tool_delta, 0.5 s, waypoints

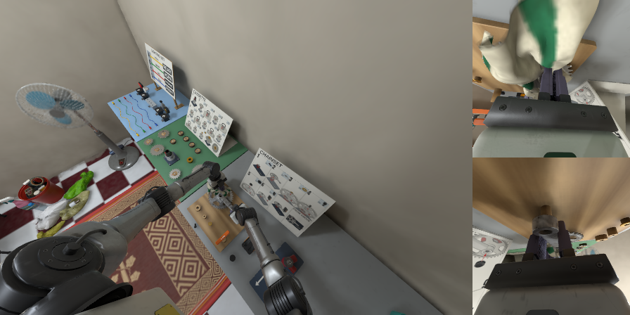R -6 908 229, -32 88 34, -74 0 -68, 22. L -90 912 369, 26 93 -27, 74 -1 68, 2. Base. Head 35 57. Camera 949, 0 84 54, 100 0 0

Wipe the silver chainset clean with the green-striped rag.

R501501500500500500478 L483418509500500500499 B500500500 E501500
